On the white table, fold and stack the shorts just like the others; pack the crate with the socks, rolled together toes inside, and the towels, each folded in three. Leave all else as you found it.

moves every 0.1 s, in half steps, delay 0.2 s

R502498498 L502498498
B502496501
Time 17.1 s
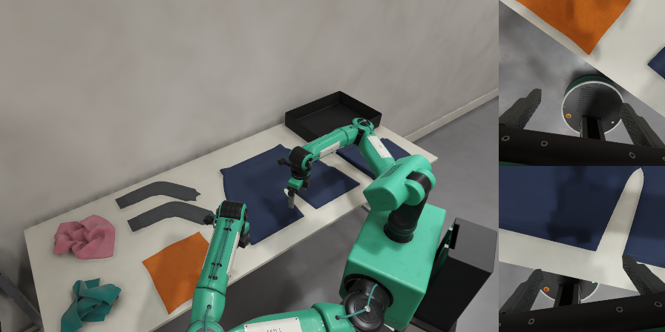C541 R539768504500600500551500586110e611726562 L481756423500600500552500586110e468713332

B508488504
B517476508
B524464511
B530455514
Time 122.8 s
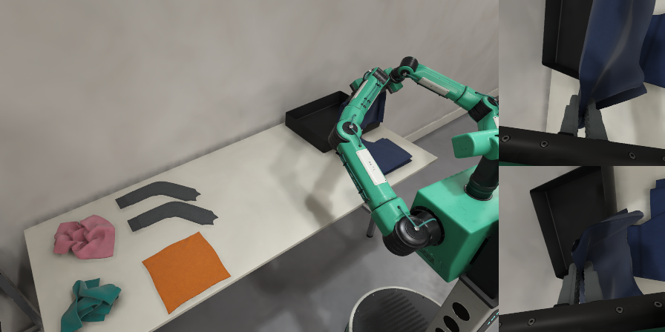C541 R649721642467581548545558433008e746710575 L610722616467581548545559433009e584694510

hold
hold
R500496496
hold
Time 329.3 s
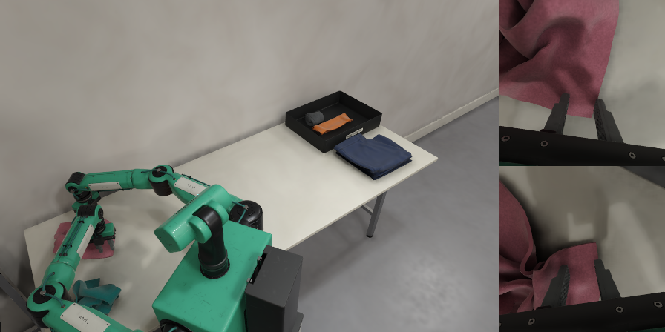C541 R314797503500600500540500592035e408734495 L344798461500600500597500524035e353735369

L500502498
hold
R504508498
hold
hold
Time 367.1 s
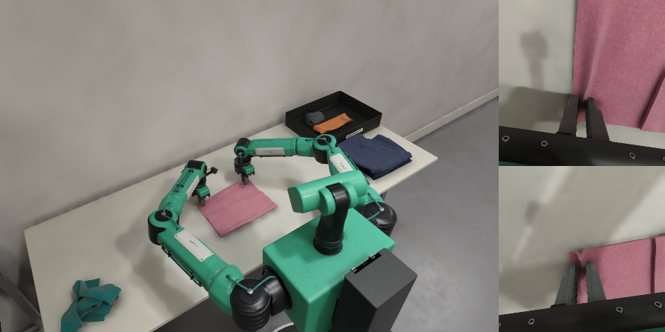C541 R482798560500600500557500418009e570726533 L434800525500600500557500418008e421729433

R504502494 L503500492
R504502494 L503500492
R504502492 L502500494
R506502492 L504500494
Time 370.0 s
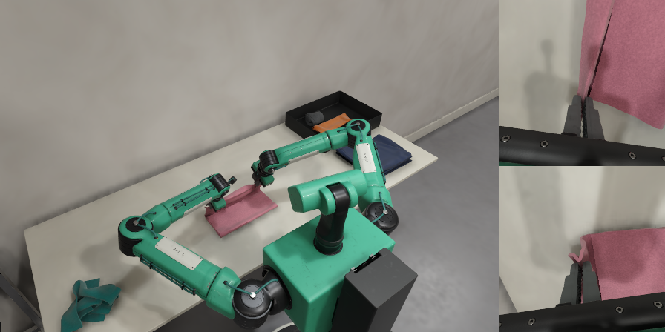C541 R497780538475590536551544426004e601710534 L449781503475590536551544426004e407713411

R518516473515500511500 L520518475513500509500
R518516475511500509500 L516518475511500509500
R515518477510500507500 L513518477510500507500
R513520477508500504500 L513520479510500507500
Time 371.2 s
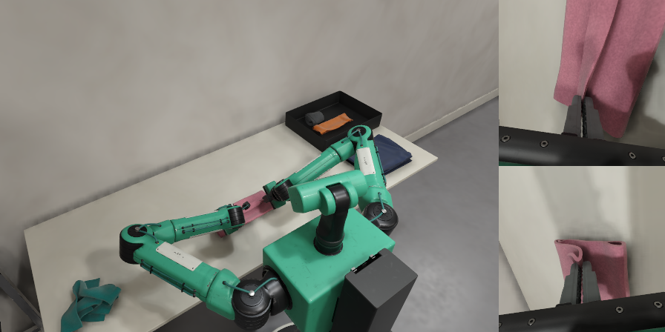C541 R505792526463577552544564437004e605718535 L457793491464577553543564437004e406722411

L500498498
R502498498502500500510 L500498498500500500510
R500498500502500500507 L500498498500500500507
hold
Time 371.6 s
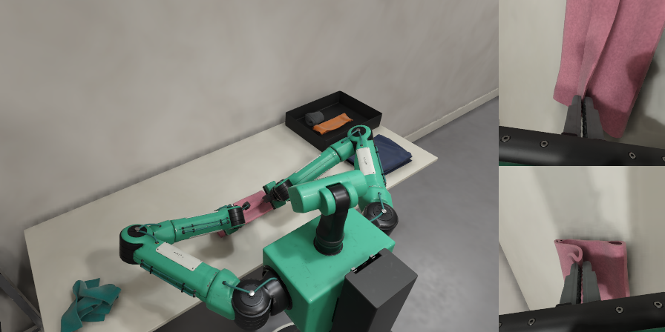C541 R505792526463577553544564437007e605718535 L457793491464577553544564437004e406722411

hold
hold
L500498500
R502498498500500500506 L500498500500500500506
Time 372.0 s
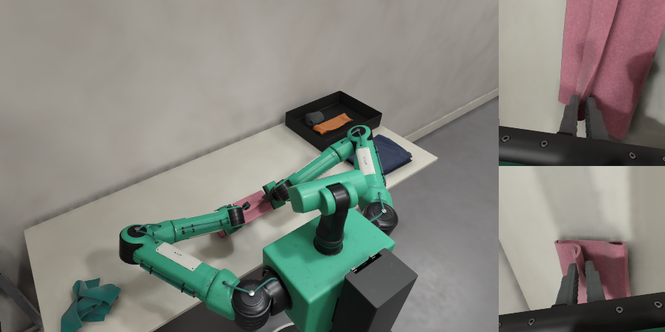C541 R505792526463576553544564437011e604718536 L457793491464577553544564437011e405722411

L500498498
hold
hold
R500498498498500498500 L500498498498500500500
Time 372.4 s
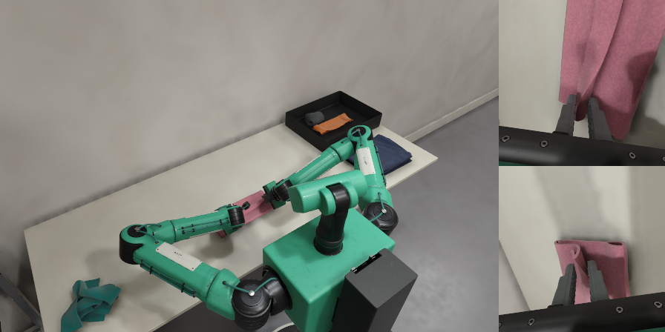C541 R505792526463577553544564437017e605718535 L457793491464577553544564437017e405722411

R502498494494500496500 L502500494494500496500
R507498490490500493503 L507500490491500491504e500490498
R509500485487502491500 L511500485487500491500
R511500483487500491500 L513498483487500491505
R511500481487500491500 L513500481487500491500
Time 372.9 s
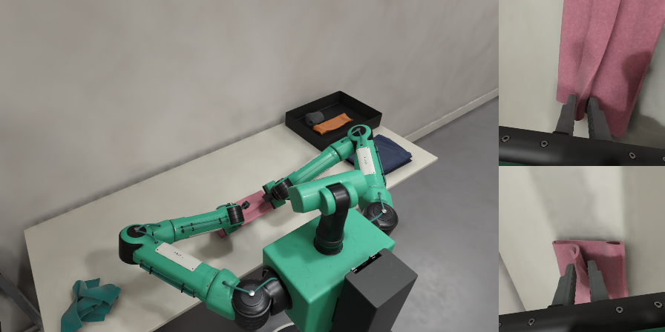C541 R506792526466580550545561435020e605717535 L458793491466580550545560434017e405721411

R513498479487500491503 L511500481487500491500
R513498479487500491500 L511500481487500491500
R513500481487500491500 L511498481487500489500
R513498481487500489500 L513498481487500489500
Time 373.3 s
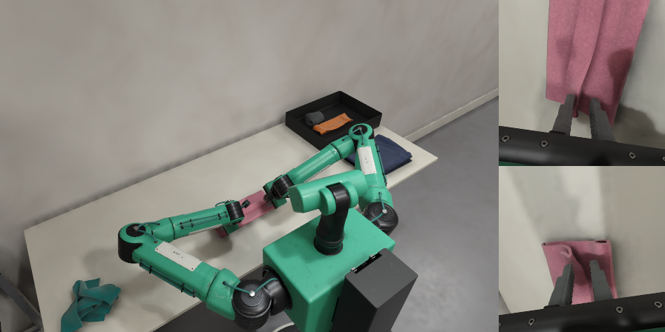C541 R509792522472587541549550428023e605716535 L460794487472587541549549428022e405719410

R513496481487500489500 L513498479487500491503
R513496479487500491500 L513498479487500491500
R513496481487500491503 L513496481487500491500
R513496481485500489500 L513496483487500489500
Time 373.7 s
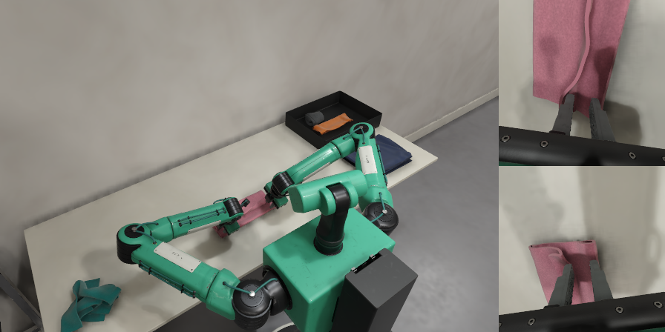C541 R511792518478592533552540425023e606715535 L463794483478592533552540424024e405719409

R511494483487498489503 L513494483487498489504
R509492485489492491500e498488498 L511492485489492489500
R509488485491486491500 L509488485491488491500
R509484487491484489500 L509484487491484489500
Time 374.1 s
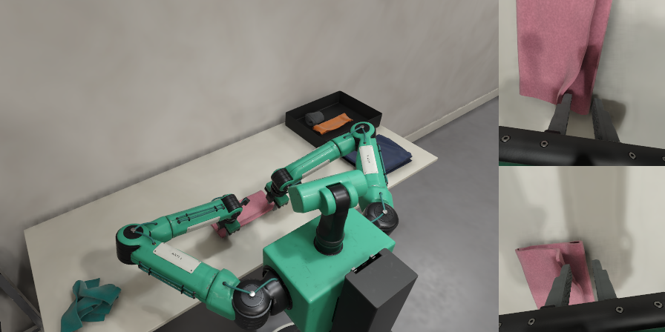C541 R514791514485596522555527421029e606713535 L465793479485596522556527421029e405719409

R509482489493484490505 L509482489491484489505e502488500
R507478490493484490500 L507478488491484489500e502490500
R507480490493488492500 L507478490493486492500e500492498
R502486494494492496500
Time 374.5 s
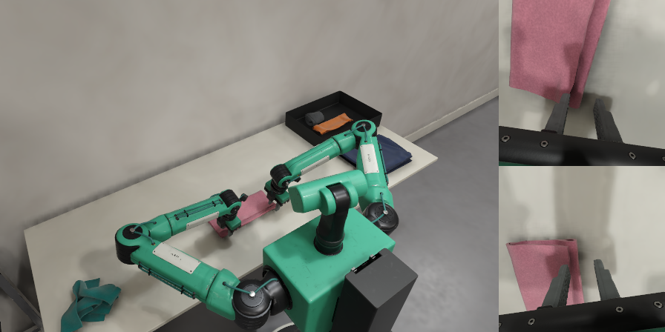C541 R515788512490598515566518427034e606710534 L467790477490598515565518427034e405717408

R502496496
R500498498500500500500
hold
hold
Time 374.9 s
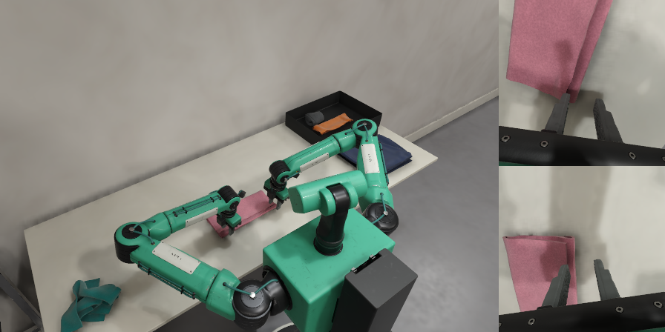C541 R516786511492599511570514430034e606710534 L468788476492599511569514429034e405716408

R496498508500484498500 L496496506500484498503
R489496517500468496504 L491496513500468496504
R485496523500462496500 L487496519498460496500
R483496521498460496504 L487496519498460496500
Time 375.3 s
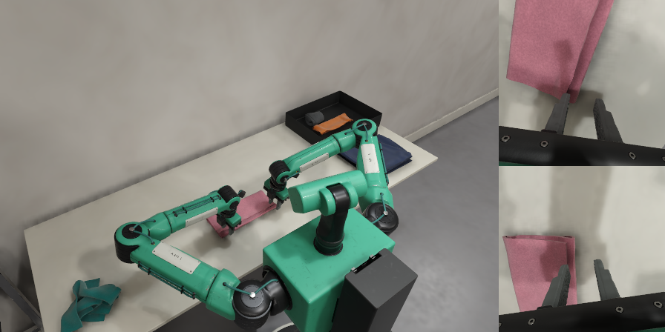C541 R515786512492599511575513435034e606710534 L467787477492599511575513435038e405717409

R485494519498460498500 L489494517500460496500
R487494517498462498500 L489494515500462496503
R489496515500462496500e488500501 L491496513500462496500
R487498515500460496504e486498501 L491496515500460496500
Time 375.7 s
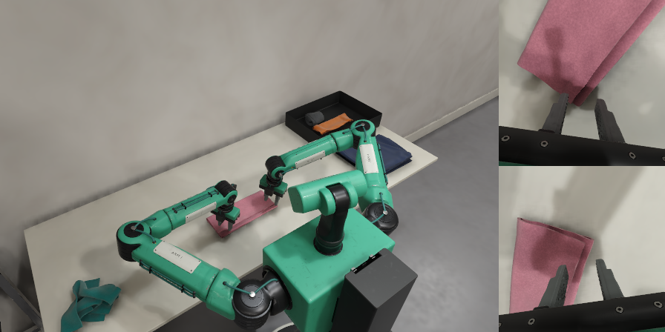C541 R512785517492599507591510459040e605711534 L464787482493599508591510459041e406717411

R487498515500460496500 L491498513498460496500
R489498515498462496500 L491498513498462496504e505498510
R489498513498462496500 L493496512500462496500
R491498511500462498503 L493496512500462496500
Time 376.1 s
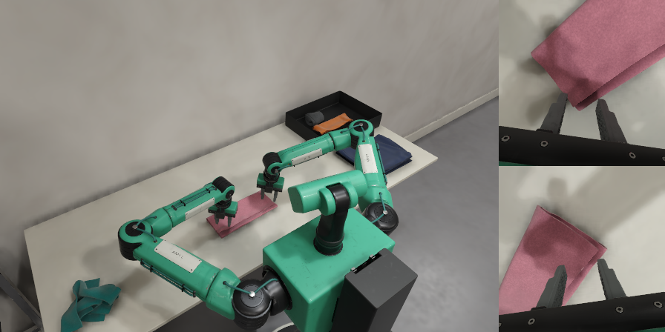C541 R509785520493600505598507483044e603711534 L462786485494600505598507483041e406718412

R491498511500460498500 L493498510498462496500
R491496511500460496500 L493498512498460496504
R491498511498462496500 L493498512500460496500
R493498510498462496504 L495498510500462496500
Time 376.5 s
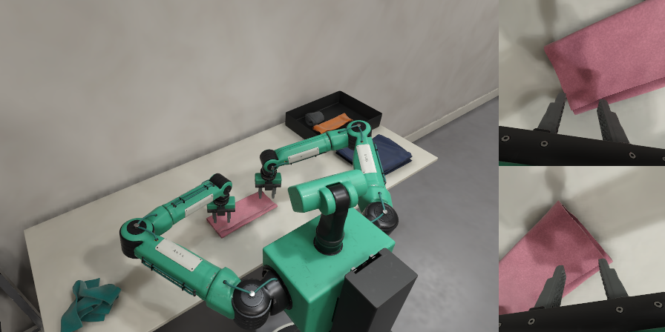C541 R507785523495600503599505511047e601712535 L461786487496600503599504510045e407718413

R494498508500462496500 L496498508500462496500e504500506
R494498508500460496500 L497498508500462496503e505498508
R496498506500460496500 L497498508500462496500
R496500506498464498500 L496500506498464496500
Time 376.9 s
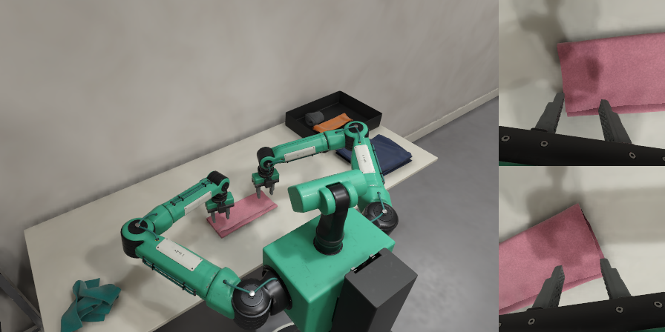C541 R505785526498600501592502538051e598713535 L460786490498600501592502538049e408718414

R496506506500478498500 L496506506498476498500
R496514506 L498514506
R496522504e490508501 L498522504
R496524502e490510501 L498526504
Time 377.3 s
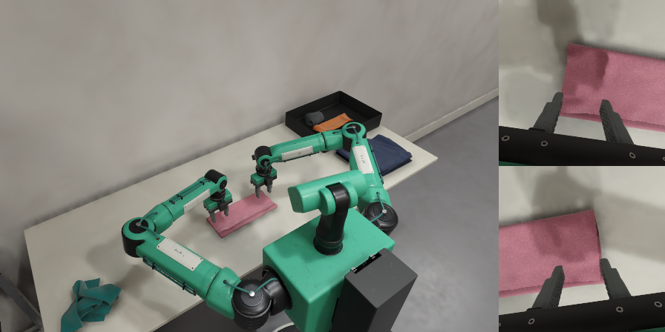C541 R504785527500600500581500559051e596714535 L459787492500600500581500559052e408719415

R498516500500500500500e494510502
Re494502500 L500506498
hold
hold
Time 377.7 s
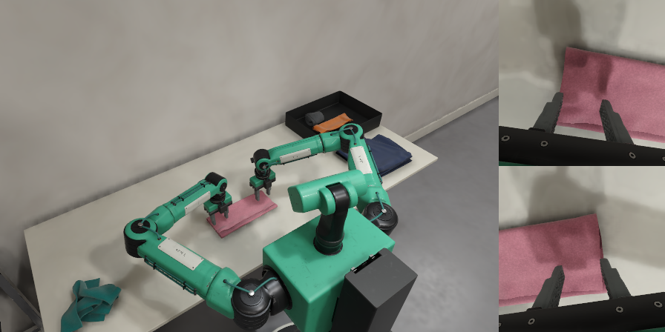C541 R503790528500600500580500560051e595716535 L458791493500600499580500560052e408721416

R500506496 L500504498
R500514496 L500512498
R500518496 L500518498
R500516496 L500516498
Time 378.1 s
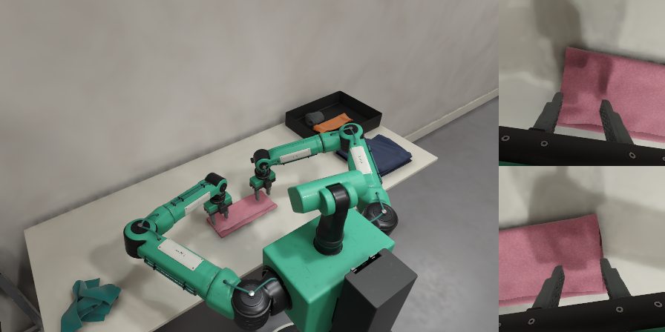C541 R503791528500600500580500560051e594716535 L458792493500600500580500560052e408722416

R502516494 L500516498
R502516494 L500514498
R500518494 L500516496
R500516494 L498516498
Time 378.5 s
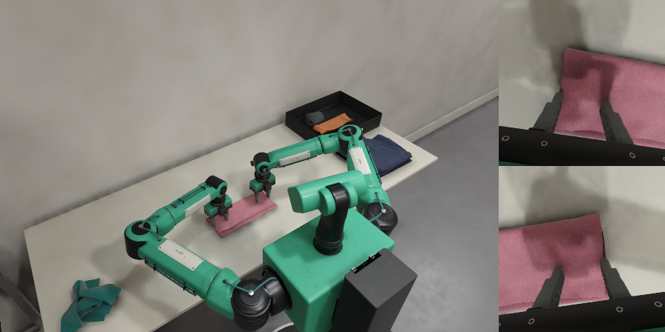C541 R503794528500600500580500560051e594718536 L458796493500600500580500560052e408724416

R500510496 L498510498
hold
hold
hold
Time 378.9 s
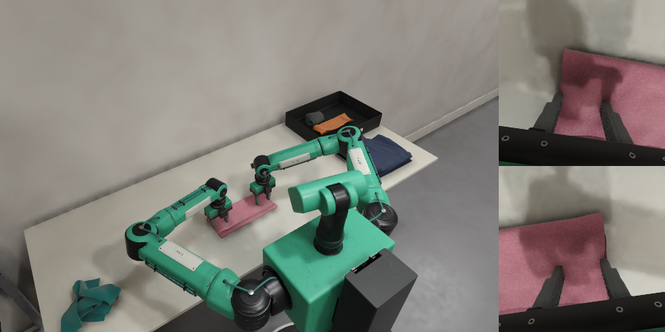C541 R503797527500600500580500559051e594719536 L458798493500600500580500560052e408725416

R500504496500500500495 L502504498500500500493
R498504496500500500490 L504502500500500500490
R496504494498500500490 L504502502
R496504496498500500495 L504502502500500502493
R496504496 L506502502e504496506
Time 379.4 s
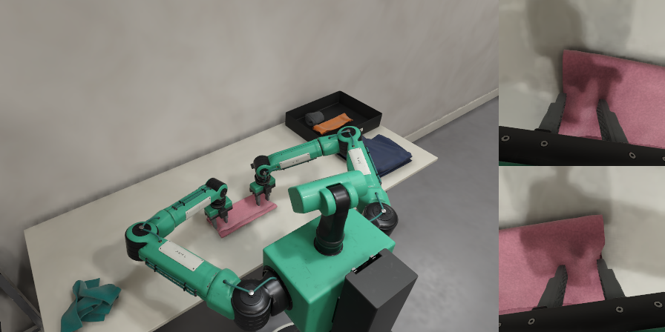C541 R503797527500600500580500559041e593719536 L458798493500600500580500560042e408725417

R496504496500500498494 L504504500500500500496e505494508
R494504494 L506504502e504500506
R494504494500500500495 L504504502500500500494
R496504494 L506502502
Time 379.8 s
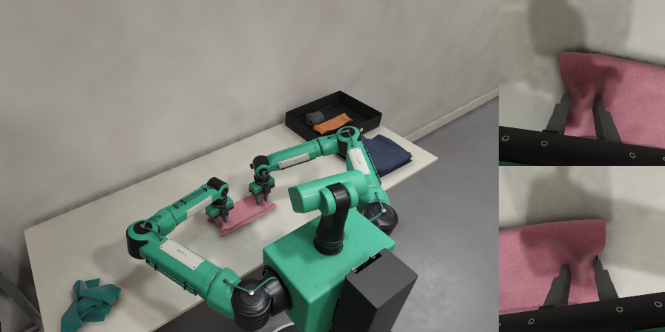C541 R502797526500600500581500559031e592719536 L459798494500600500580500560032e409724418

R496504496500500500494 L506504500500500500495
R496504496 L506504502
R496504496500500500495 L504504502498500500494
R494504494 L506504502
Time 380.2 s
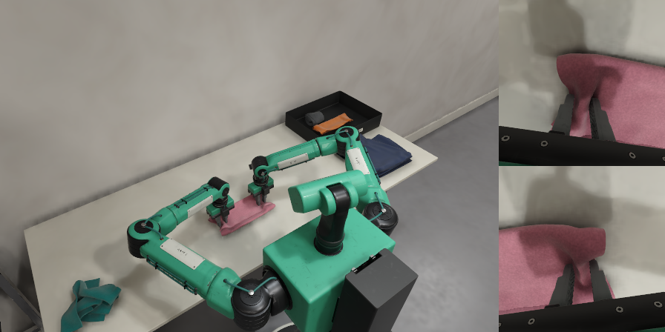C541 R501797525500600500581500559022e591719536 L460798494500600501580499560022e409724418

R494506494500498500493 L506504500500500500493
L506504500
R496504496500500500500 L506504500
R496504496
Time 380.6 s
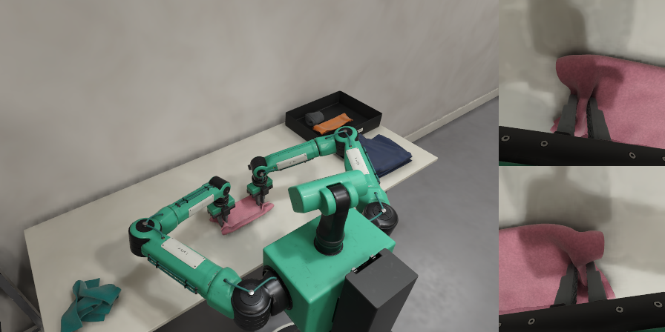C541 R500797525500600500580500560014e590719536 L461798495500600500580500560014e410724420

R498504496500500500493 L504504500
R500506498500500500493 L502504500500500500508
L502504498500500500490
hold
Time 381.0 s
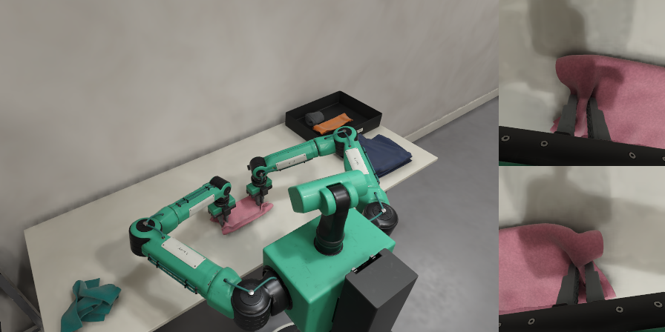C541 R499797524500600500580500560010e589719536 L462798495500600500580500560014e410725420

R500504498 L502504498500500500493
R500504498500500500505
R500506498500500500490 L502502498500500500494
L502502498500502500494
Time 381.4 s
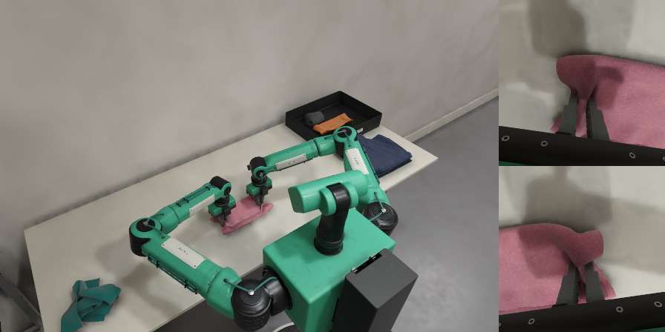C541 R499797524500600500580500560011e589719536 L462798495500600500580500560012e410725420

hold
L500504498
hold
hold
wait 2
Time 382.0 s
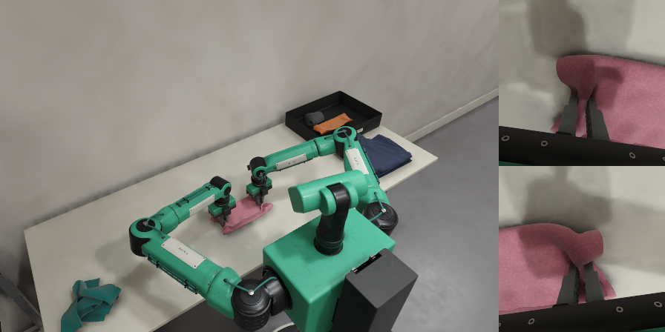C541 R499797524500600500580500560009e589719536 L462798495500600501580500560012e410725420

R500494498 L500492500
R500484500 L500482500
R500476500 L500474500
R498470502 L500470500
R498468502 L500468502
R498468502 L498468502
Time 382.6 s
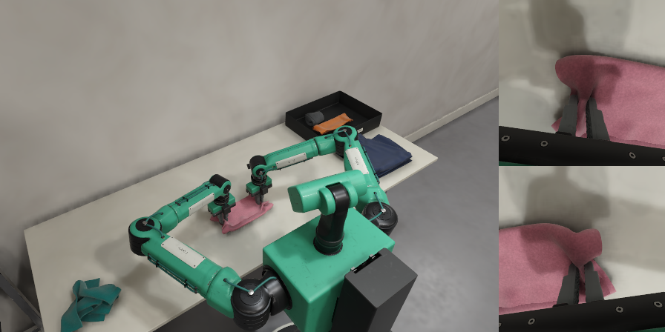C541 R499794525500600500580500560009e590717535 L461795496500600500580500559012e410723420

R498470504 L496470504
R498470504 L496470506
R496468504 L496468506
R496468504 L498468504e504482502
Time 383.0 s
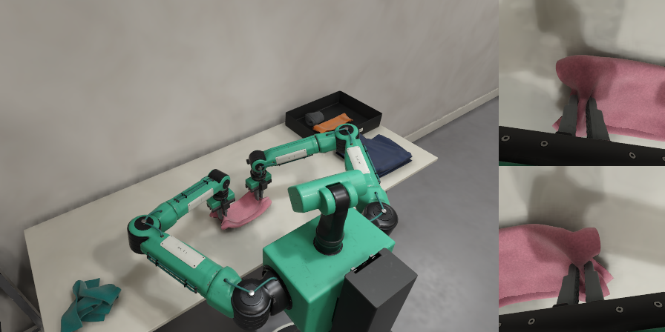C541 R498788525500600500580500560009e590715535 L461789497500600500581500559012e410721419

R498480502 L498480502
L500492500
hold
hold
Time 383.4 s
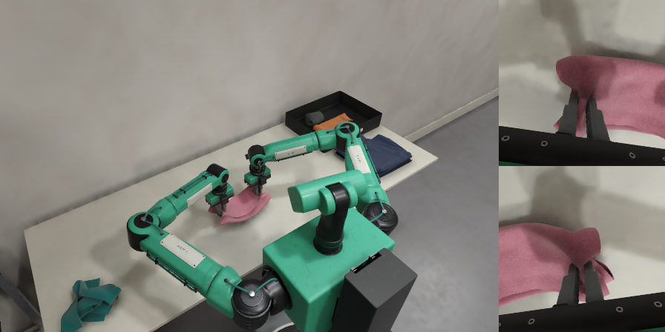C541 R498783526500600500580500560009e590713535 L460784498500600500580500559012e411717419

hold
R496482506500502500500 L494482506
R491464515 L487466515
R487456521 L485456519
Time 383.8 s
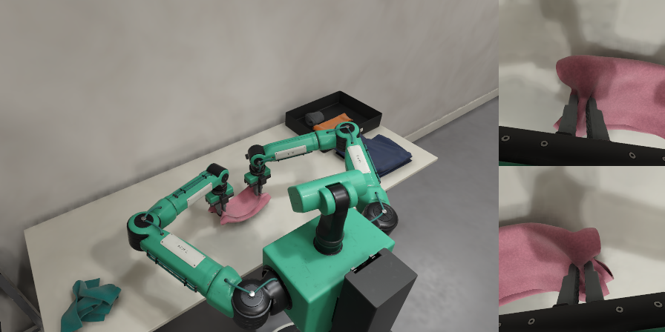C541 R498783526500600500580500560009e590713535 L460783498500600500581500559012e411717420

R487458521502502500500e484480495 L485458519
R487458521e484480495 L485458519500502500500
R487458521e484484495 L483458519
R487458521500502500500e484488495 L483458519
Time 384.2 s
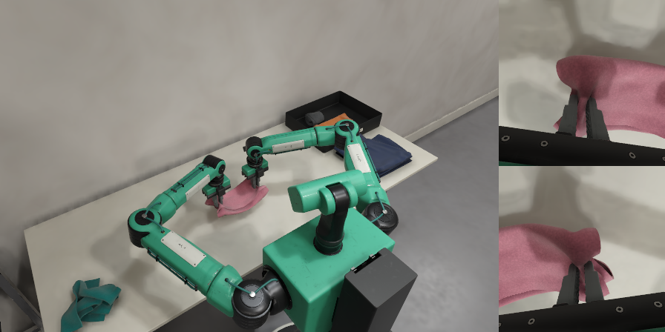C541 R494773532500600500581500559009e588709534 L456774503500600500581500559012e412713421

R487458521e482488495 L485458519500502500500
R489458521e482486495 L485458519
R489458521502502500500 L485458519
R487458521502504500500 L485458519500502502500
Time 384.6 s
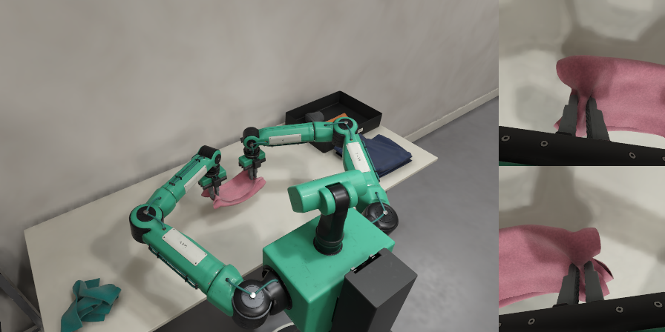C541 R492766536500600500581500558009e586706533 L453767507500600500582500558012e414711422

R487458521 L485458519
R487458521500502500500 L485458519
R489460519 L485460517500502500500
R493474512 L491474509
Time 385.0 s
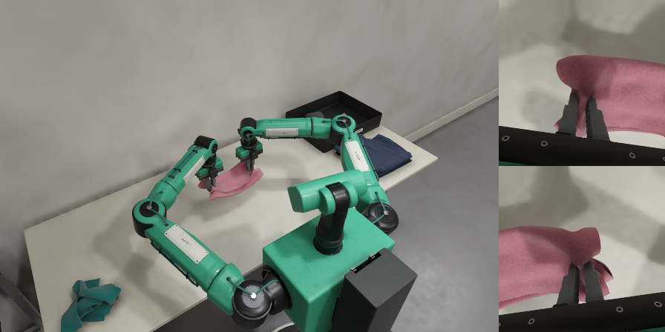C541 R489757541500600500582500557009e583703532 L450758512500600500582500557012e416708424

L498490502
hold
hold
hold
hold
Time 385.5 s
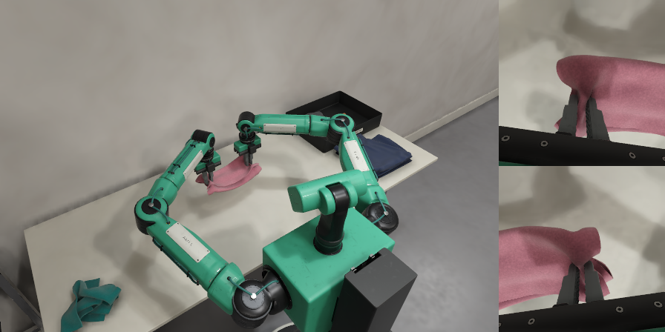C541 R488753543500600500582500557009e581701531 L448754514500600500582500557012e418706426

B500498500
B501494500
B502488500
B502481500
B503475500
B504470500
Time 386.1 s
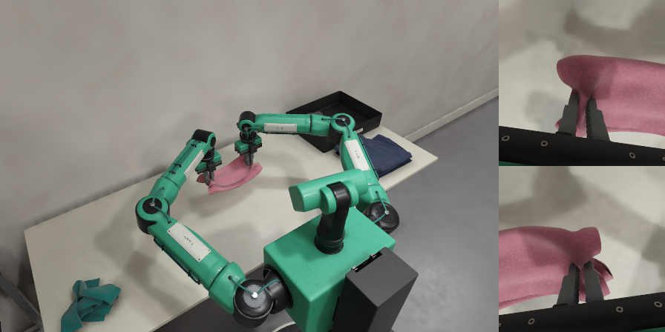C541 R489753544500600500582500557009e583702533 L449754515500600500582500557012e420706428

B505465500
B505459500
B506454500
B507449500
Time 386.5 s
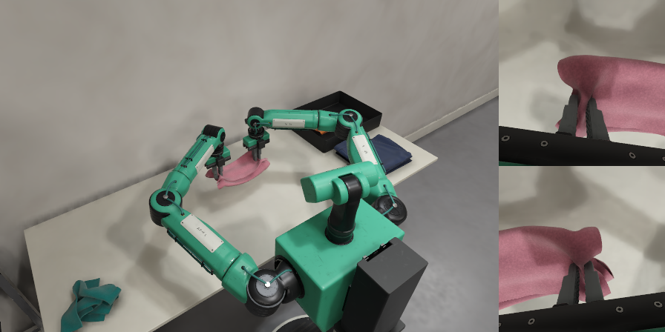C541 R500753554500600500582500557009e595702544 L460754525500600500582500557012e432706439

B507445500
B507441501
R502498498 B508438501
B509434500
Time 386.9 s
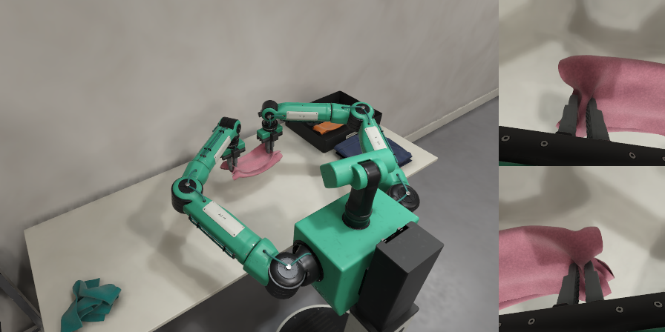C541 R516753569500600500582500557009e612702559 L477754540500600500582500557012e449706454

B509431500
B509428500
B509427500
B510425500
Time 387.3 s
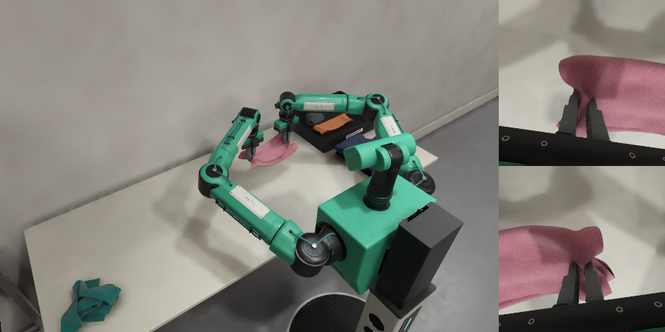C541 R537753587500600500582500557009e633702578 L497754558500600500582500557012e471706473

B510424500
B510424500
B510424500
B510425500
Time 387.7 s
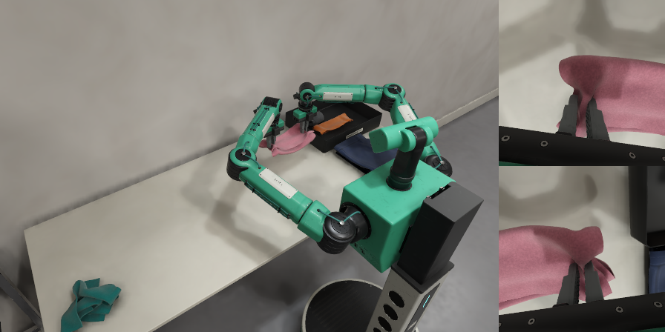C541 R561753609500600500582500557009e657702600 L521754579500600500582500557012e494706494

B510425500
B509427500
B509428501
B509430501
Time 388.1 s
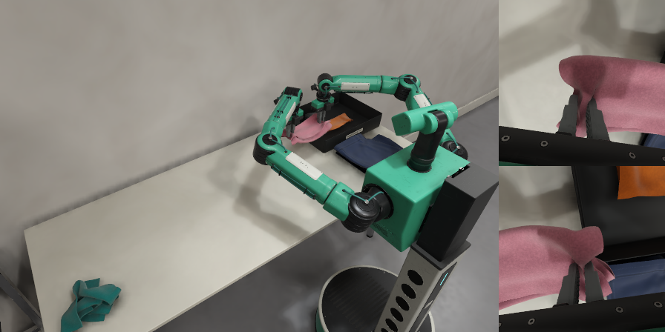C541 R581753627500600500582500557009e675702616 L542754598500600500582500557012e512706510

B509434500
B508437500
B508440500
B507445500
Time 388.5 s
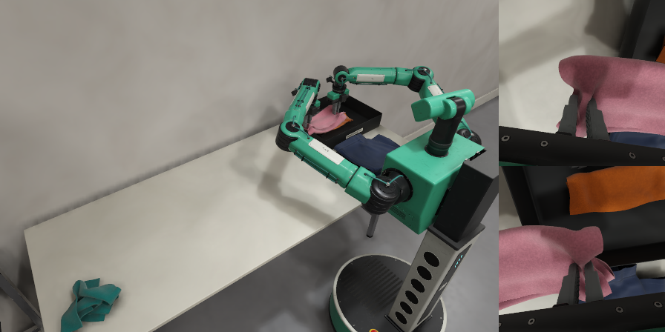C541 R606753649500600500582500557009e702702640 L566754620500600500582500557012e539706534

B507449500
B506454500
B505458500
B504464500
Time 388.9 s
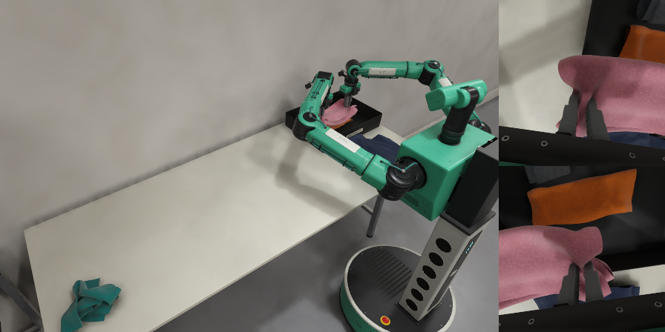C541 R623753665500600500582500557009e718702654 L583754635500600500582500557012e555706549

B504469500
B504475500
B503481500
B502487500
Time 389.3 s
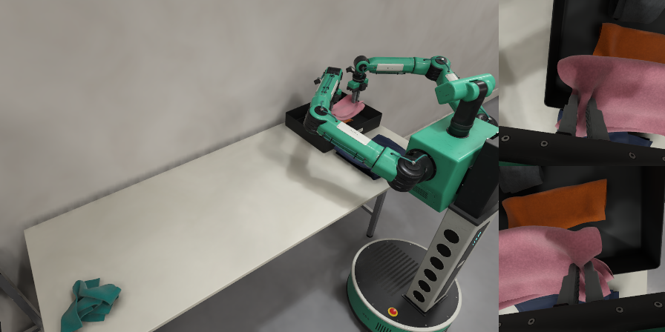C541 R634753674500600500582500557009e728702663 L594754645500600500582500557012e565706558

B501493500
hold
hold
hold
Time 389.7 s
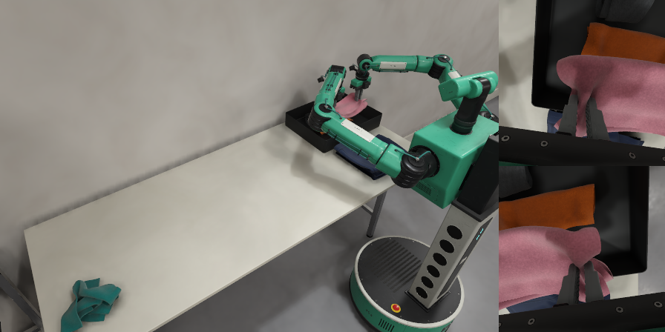C541 R637753678500600500582500557009e730702666 L598754648500600500582500557012e568706560

hold
hold
R506516500 L504516500
R508534503 L506534502
